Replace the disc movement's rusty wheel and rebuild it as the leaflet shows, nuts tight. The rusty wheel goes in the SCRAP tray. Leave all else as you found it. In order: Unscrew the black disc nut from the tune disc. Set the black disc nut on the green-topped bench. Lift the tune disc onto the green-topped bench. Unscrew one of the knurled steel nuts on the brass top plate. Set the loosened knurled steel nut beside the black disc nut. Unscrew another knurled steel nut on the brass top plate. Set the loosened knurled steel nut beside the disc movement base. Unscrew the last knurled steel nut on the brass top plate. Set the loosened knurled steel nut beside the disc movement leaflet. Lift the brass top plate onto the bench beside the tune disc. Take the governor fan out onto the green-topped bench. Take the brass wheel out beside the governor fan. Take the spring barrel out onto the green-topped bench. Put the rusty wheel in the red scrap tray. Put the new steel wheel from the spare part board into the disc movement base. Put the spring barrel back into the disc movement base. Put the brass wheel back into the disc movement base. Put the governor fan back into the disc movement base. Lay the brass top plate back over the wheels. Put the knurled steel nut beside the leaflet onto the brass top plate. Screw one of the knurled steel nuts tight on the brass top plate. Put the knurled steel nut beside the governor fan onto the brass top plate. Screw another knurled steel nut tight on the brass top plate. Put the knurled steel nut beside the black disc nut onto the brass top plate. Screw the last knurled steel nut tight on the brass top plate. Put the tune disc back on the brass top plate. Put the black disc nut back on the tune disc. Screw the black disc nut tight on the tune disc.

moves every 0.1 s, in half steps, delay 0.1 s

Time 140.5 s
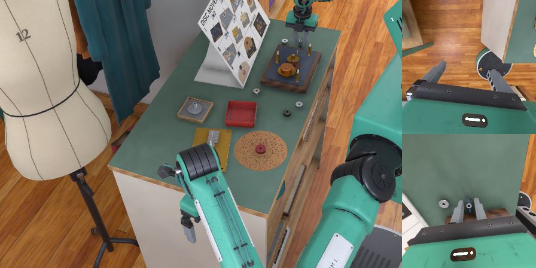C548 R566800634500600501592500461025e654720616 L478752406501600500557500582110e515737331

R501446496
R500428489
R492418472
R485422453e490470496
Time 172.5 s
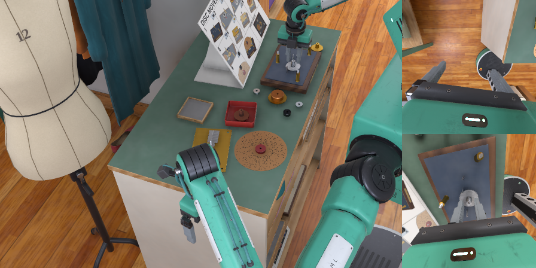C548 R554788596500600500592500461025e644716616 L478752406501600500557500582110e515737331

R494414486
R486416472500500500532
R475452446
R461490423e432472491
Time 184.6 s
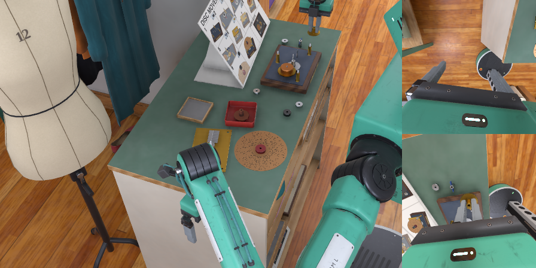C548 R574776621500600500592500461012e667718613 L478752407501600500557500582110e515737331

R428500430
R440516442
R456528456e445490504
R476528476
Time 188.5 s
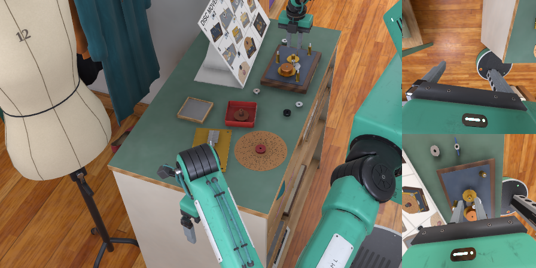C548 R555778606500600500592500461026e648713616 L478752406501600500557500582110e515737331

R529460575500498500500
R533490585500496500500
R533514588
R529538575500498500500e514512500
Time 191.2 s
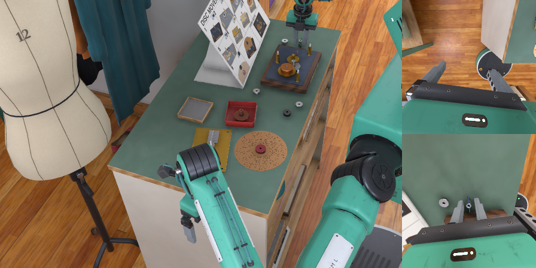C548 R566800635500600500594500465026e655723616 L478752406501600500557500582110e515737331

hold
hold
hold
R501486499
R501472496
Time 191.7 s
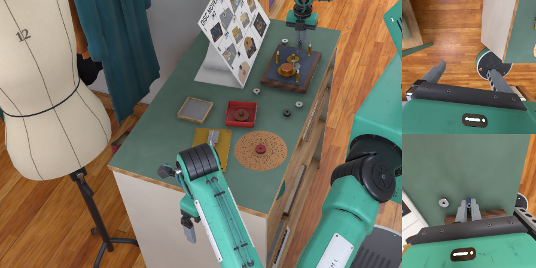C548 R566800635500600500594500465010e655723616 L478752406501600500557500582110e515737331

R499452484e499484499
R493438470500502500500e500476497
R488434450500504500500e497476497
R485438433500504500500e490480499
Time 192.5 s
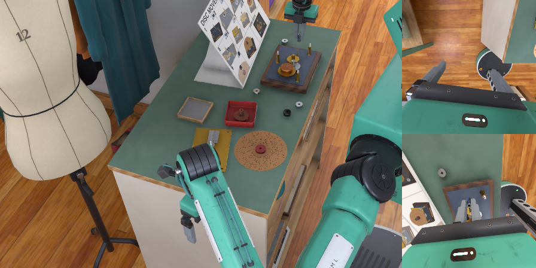C548 R561779616500600500592501461010e655715615 L478752406501600500557500582110e515737331

R496514473
R500516492
R501510499
hold
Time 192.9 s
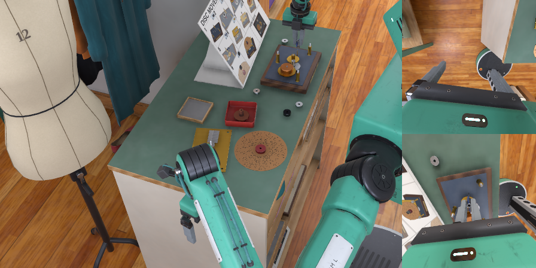C548 R559781609500600500592500460010e652715616 L478752406501600500557500582110e515737331

hold
hold
hold
R501506501
R503512503
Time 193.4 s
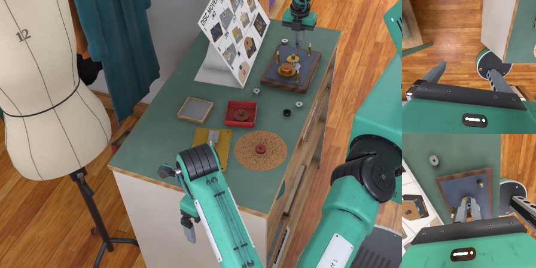C548 R559781609500600500592500460010e652715616 L478752406501600500557500582110e515737331

R504514501
R503514500
hold
R503504500
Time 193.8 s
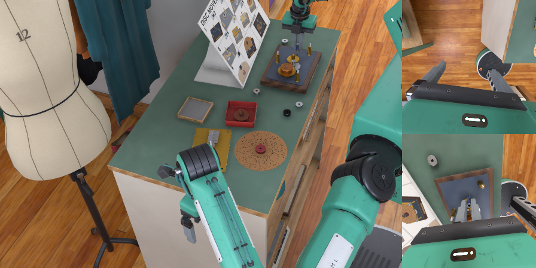C548 R559785609500600500592500460010e652716616 L478752406501600500557500582110e515737331

R503500500
hold
R503500500
R503506500
R503516500
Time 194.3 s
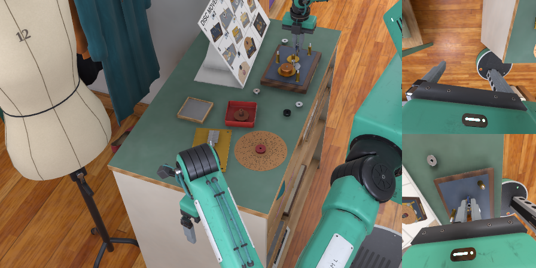C548 R559785609500600500592500460010e652716616 L478752406501600500557500582110e515737331

R503526500
R503530500
R503524500e493502501
R503514500e494496500
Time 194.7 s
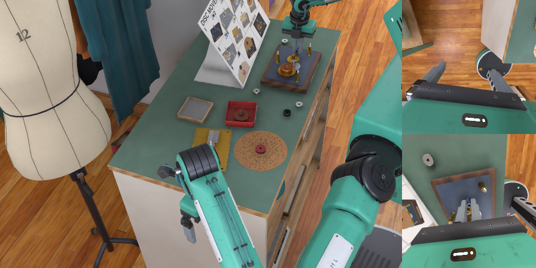C548 R559790609500600499592500460010e651718616 L478752406501600500557500582110e515737331

hold
hold
hold
hold
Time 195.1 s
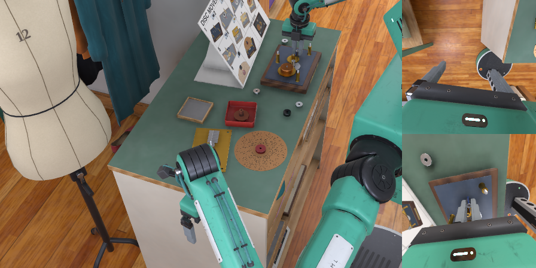C548 R559792609500600500592500460010e651718616 L478752406501600500557500582110e515737331

R503502500500500500515
hold
hold
hold
R501490499
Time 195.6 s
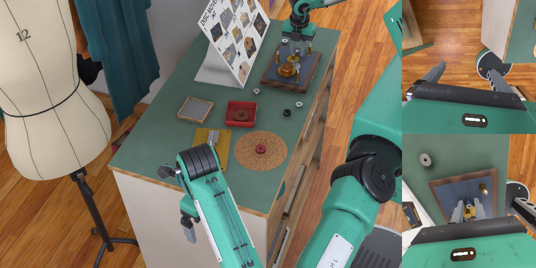C548 R560792609500600500592500460025e651718616 L478752407501600500557500582110e515737331

R501476499
R501454499
R503430500500504500500
R496414493500510500500
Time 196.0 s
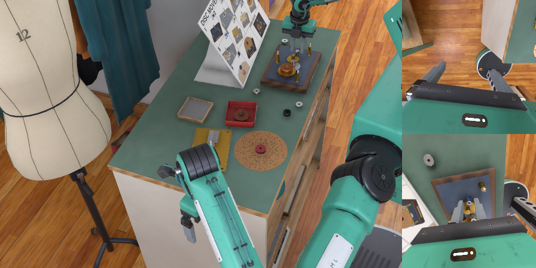C548 R560787609500600500592500460025e652717616 L478752406501600500557500582110e515737331

R487408482500516500500
R472422463500522500500e466458494
R452446440500526500500
R440474425501530499500
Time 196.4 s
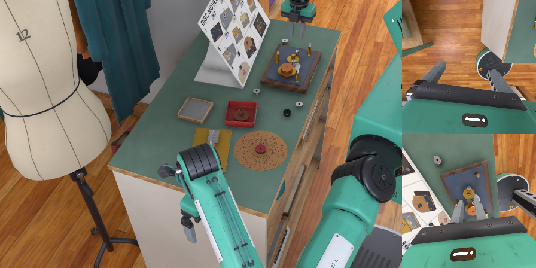C548 R556769605500600500586500450025e649710615 L478752406501600500557500582110e515737331

R434498416500532500500
R435510415500532500500e410476488
R435514415500532500500e408476484
R435514415499530501508e405480478
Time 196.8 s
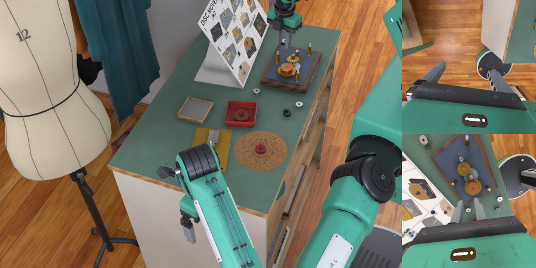C548 R542767587500600500572500431025e631703613 L477752406501600500557500582110e515737331

R435514415499530501500
R434512416501532501500
R435512415501532501500
R435514415499532501500e406488456
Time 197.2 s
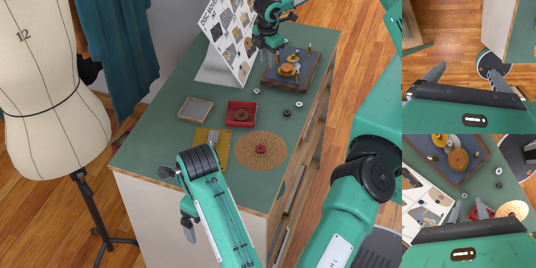C548 R527770568500600500554500416033e610699607 L478752406501600500557500582110e515737331

R435512418499530501500
R434512416500530503500
R435514415500532500500
R435512418500532500500
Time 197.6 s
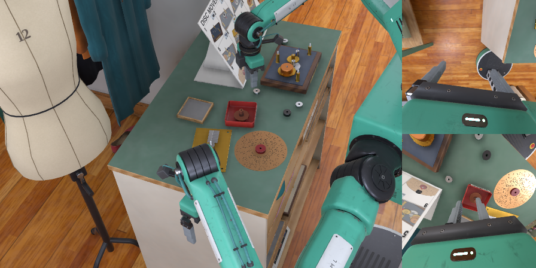C548 R511773549500600500532500405033e590697596 L478752406501600500557500582110e515737331

R433512415500530503500
R435512415500530503500e421506426
R437512416500532500500e424508420
R435514418501530501500e427514418
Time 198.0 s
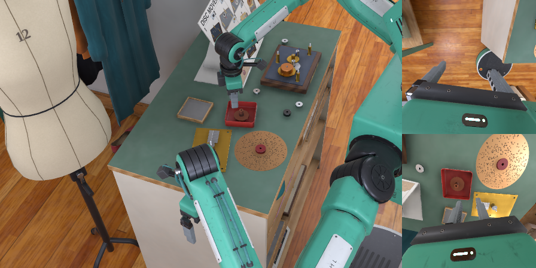C548 R496777530500600500508500400033e571698581 L477752406501600500557500582110e515737331

R437518419500526503500e433522418
R444524429499520501500
R455534443500512503500
R472536463500506503500
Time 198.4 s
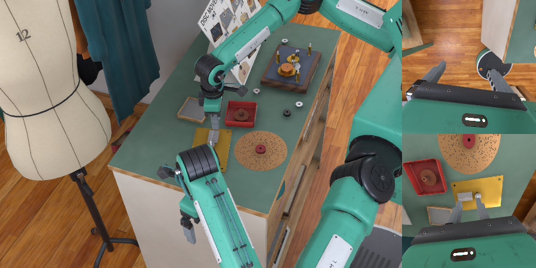C548 R482781512501600500488500401033e557703564 L477752406501600500557500582110e515737331

R490530487
R500518500
hold
hold
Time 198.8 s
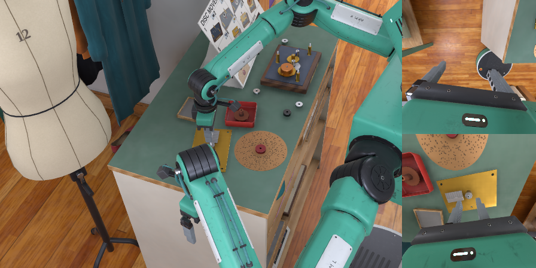C548 R478788507500600500485500401033e553707559 L478752406501600500557500582110e515737331

hold
hold
R504498501
hold
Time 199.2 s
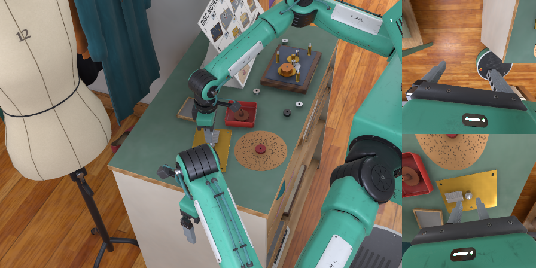C548 R478788507500600500485500401033e553707559 L478752406501600500557500582110e515737331

hold
hold
R503508500
R504518501
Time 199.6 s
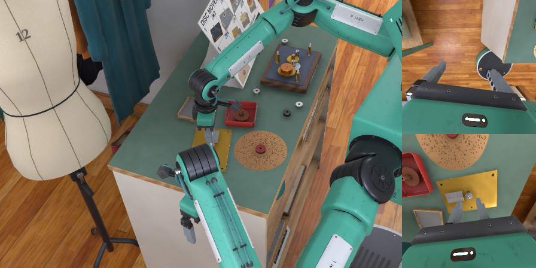C548 R478788507500600500485500401033e553707559 L478752406501600500557500582110e515737331

R504526501
R501530501
R503532500
R503530500
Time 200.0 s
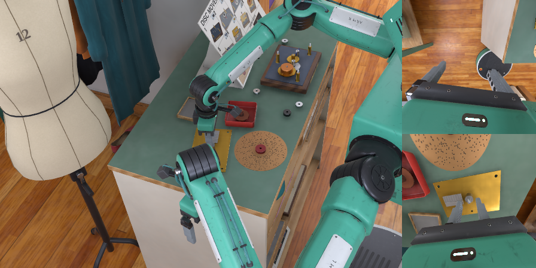C548 R478795508500600500485500401033e552710559 L478752406501600500557500582110e515737331

R503526500
R503520500
R504510501
hold
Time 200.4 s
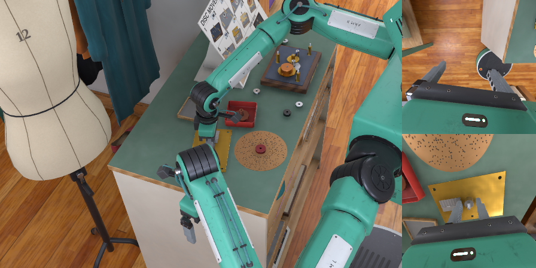C548 R478800507500600500485500401033e551714558 L478752406501600500557500582110e515737331

hold
R503498500500500500466
hold
hold
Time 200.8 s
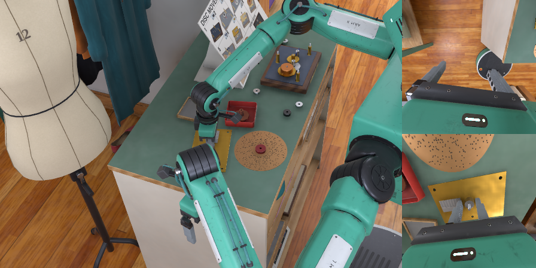C548 R478800508500600500485500401022e551714559 L478752406501600500557500582110e515737331

hold
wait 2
R503482500
R503466500
R501448501
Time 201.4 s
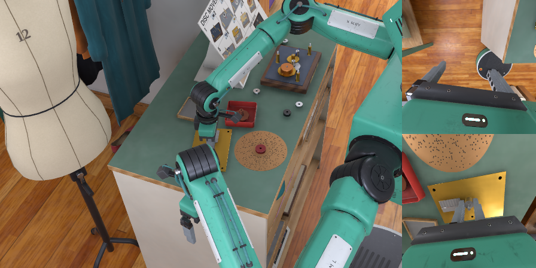C548 R478799508500600500485500401021e551714559 L477752406501600500557500582110e515737331

R504432501
R510418507
R517410517501502501500
R534418540500506500500
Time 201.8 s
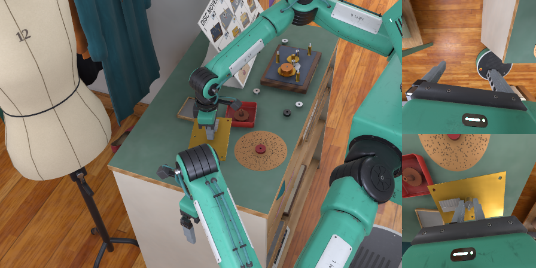C548 R479785509500600500485500401021e553707560 L477752406501600500557500582110e515737331

R551434560500506500500e549452553
R565456580500508500500e559462568
R572478584500508500500e565474574
R574490587500508500500e569482573
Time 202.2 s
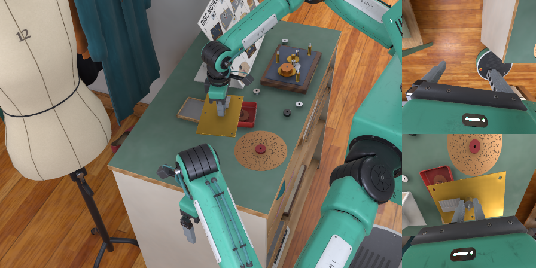C548 R490773522500600500480500402021e564697572 L478752406501600500557500582110e515737331

R574490587500508500500e572486570
R576490588500506500500e576492568
R576492588500506500500e579492563
R576492588500508500500e582496557
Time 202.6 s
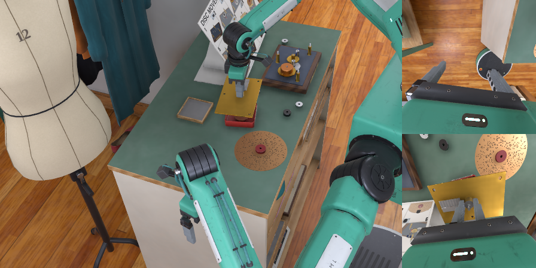C548 R506773542500600500475500403021e581693588 L477752406501600500557500582110e515737331

R574492587500508500500e583498553
R574492587500508500500e586504550
R576492588501508499500e589506544
R574492587500506500500e590510540
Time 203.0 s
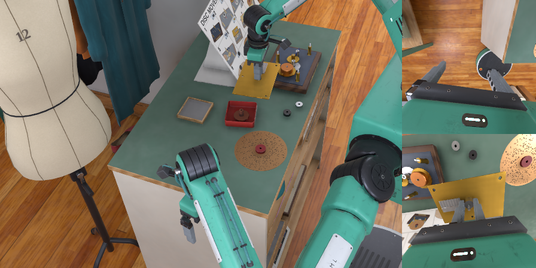C548 R522772561500600500469500405021e601693600 L478752406501600500557500582110e515737331

R573490585500506500500e592510536
R574492587500508500500e592512530
R573492585500508500500e592516525
R573494585500506500500e590522520
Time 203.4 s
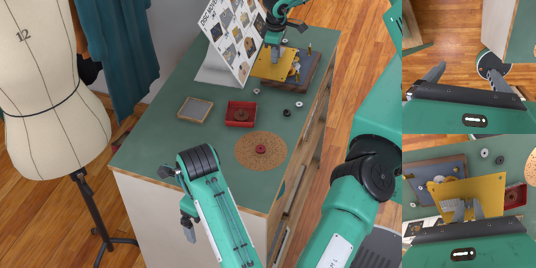C548 R538771580500600499464499407021e622695609 L478752406501600500557500582110e515737331

R569498581503506500500e583524516
R559510568503506500500e568526512
R546524553500504500500e548526509
R527526530e523520506
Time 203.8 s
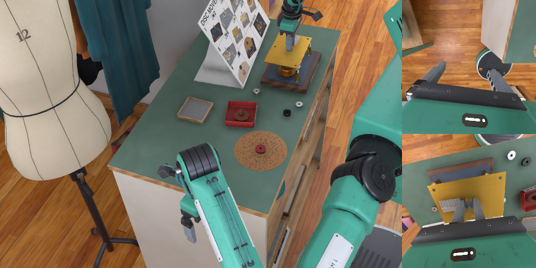C548 R551774597500600500461500408021e641700613 L478752407501600500557500582110e515737331

R508518509e500510503
R501508499e493502501
hold
R503492497
